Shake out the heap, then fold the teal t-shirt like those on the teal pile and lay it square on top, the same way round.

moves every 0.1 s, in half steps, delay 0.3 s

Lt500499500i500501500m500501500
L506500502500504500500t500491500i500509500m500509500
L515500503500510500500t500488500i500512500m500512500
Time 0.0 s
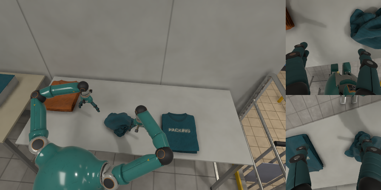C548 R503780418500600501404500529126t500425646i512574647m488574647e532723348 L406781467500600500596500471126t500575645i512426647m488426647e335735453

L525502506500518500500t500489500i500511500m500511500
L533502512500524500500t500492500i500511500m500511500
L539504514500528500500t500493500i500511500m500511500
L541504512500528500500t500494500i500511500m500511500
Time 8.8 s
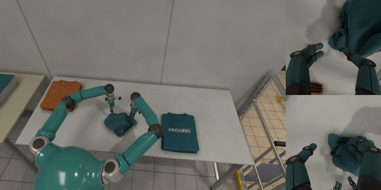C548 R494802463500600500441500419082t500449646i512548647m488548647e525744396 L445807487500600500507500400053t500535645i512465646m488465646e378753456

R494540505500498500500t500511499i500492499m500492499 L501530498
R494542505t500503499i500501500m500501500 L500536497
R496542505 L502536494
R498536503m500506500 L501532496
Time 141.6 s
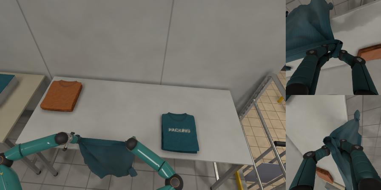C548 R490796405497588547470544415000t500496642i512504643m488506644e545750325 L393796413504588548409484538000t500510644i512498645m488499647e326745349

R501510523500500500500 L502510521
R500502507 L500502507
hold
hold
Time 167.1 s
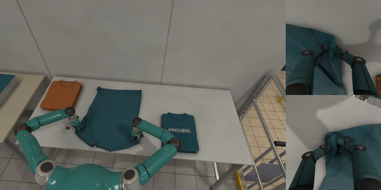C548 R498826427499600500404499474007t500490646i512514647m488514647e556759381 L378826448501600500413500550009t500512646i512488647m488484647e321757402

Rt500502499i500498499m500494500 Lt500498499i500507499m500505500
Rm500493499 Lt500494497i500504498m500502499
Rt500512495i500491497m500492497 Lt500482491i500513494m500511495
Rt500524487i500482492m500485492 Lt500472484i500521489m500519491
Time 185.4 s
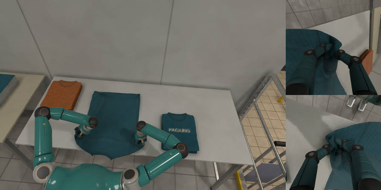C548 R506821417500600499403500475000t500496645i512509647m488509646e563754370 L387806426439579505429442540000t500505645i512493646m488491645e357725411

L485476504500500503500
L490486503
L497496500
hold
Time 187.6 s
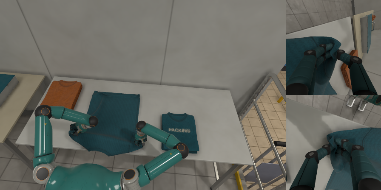C548 R506821416500600499403500475000t500496645i512509647m488509646e563754370 L379799427423563507444427539000t500505645i512493646m488491645e364721411

L510528500e537518510
L516534499
L524536498500500497500
L528536496499500494500
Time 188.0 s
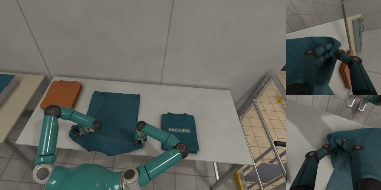C548 R506821416500600499403500475000t500496645i512509647m488509646e563754370 L379803428414551508456419538000t500505645i512493646m488491645e375723413

L531532495498500489500
L531528495498500486500
L531524495499500484500
L531520495499500484500
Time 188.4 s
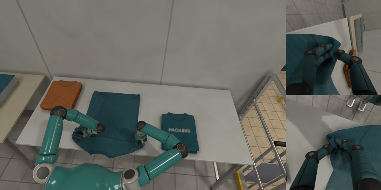C548 R506821417500600499403500475000t500496645i512509647m488509646e563754370 L384812427415552507454420538000t500505645i512493646m488491645e382730415

L528516496499500482500
L522512496498500479500
L520508497498500476500
L520508497498500476500
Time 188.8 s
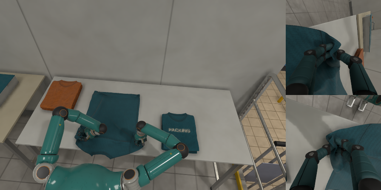C548 R506821417500600499403500475000t500496645i512509647m488509646e563754370 L390816426421561507446425539000t500505645i512493646m488491645e382731416

L517506497498500479500
L514504498498500479500
L510502500499500482500
L506500499499500487500
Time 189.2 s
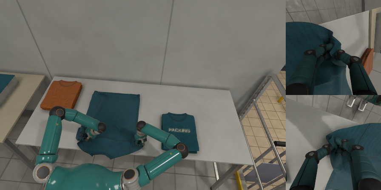C548 R506821417500600499403500475000t500496645i512509647m488509646e563754370 L396819425434574506433437540000t500505645i512493646m488492645e376730416

hold
L503500500
hold
hold
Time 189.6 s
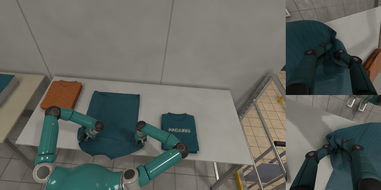C548 R506821417500600499403500475000t500496645i512509647m488509646e563754370 L398820425442581505427445540000t500505645i512493646m488492645e372730416

hold
L490500500499500494500
R500502497 L483498500498500489500
L476498500497500483500
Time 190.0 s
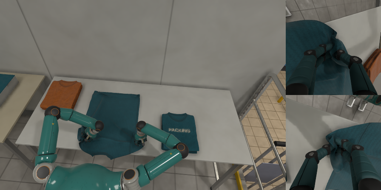C548 R506821417500600499403500475000t500496645i512509647m488509646e563754370 L398820425443582505426446540000t500505645i512493646m488492645e372730416

R500502497500498500500 L472498502498500479500
L469498502499500477500
R501504498 L467498501496500478500
R500504497 L467498501496500478500
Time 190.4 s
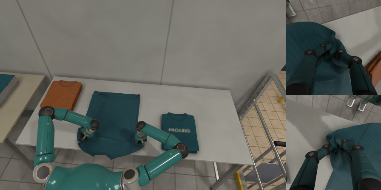C548 R505822416500600499403500474000t500496645i512509647m488509646e563754369 L394820425453588504420456541000t500505645i512493646m488492645e360728413

R500504497 L467498501498500479500
L467500501498500479500
R501504498 L469504502499500477500e431506462
R500504497 L467506501499500477500
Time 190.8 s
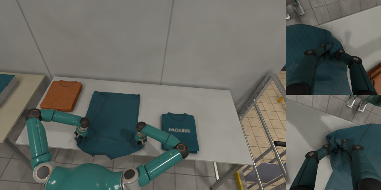C548 R505822416500600500404500474000t500496645i512509647m488509646e563754369 L387820425469595502414470542000t500505645i512493646m488492645e342729407

R500504497 L467508501496500478500
R500504497 L467510501496500478500
R501506498 L469512502498500479500
L474510501500500483500
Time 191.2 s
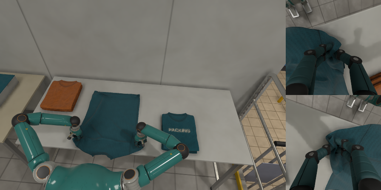C548 R506823415500600499404500474000t500496645i512509647m488509646e563755369 L380821425485599501410486542000t500505645i512493646m488492645e327731399

R501504498 L480508500499500487500
L490504500500500493500
L497502500500500497500
hold
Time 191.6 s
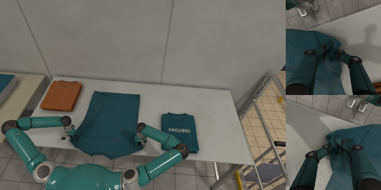C548 R506824415500600499404500474000t500496645i512509647m488509646e563755369 L375823425499600500409499542000t500505645i512493646m488492645e317735391

hold
hold
hold
Rt500527482i500478489m500480490
Rt500511491i500491494m500493495
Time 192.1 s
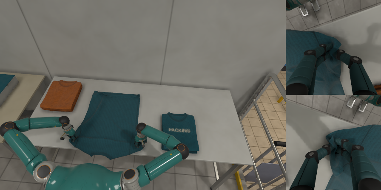C548 R506824415500600499404500474000t500496645i512509647m488509646e563755369 L374824425500600500409500542000t500505645i512493646m488492645e316735390

Rt500488499i500509499m500510500
Rt500476500i500518500m500519501
Rt500474501i500520501m500521501
Rt500483501i500514501m500513501
Rt500494500i500505500m500505500
hold
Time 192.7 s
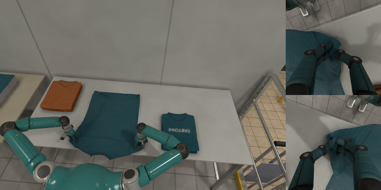C548 R506824415500600499404500474030t500476645i512523646m488523646e563755369 L375824425500600500409500542000t500505645i512493646m488492645e316735390

Rt500501500
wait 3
R499486502501500498500
R498470503
R498458503
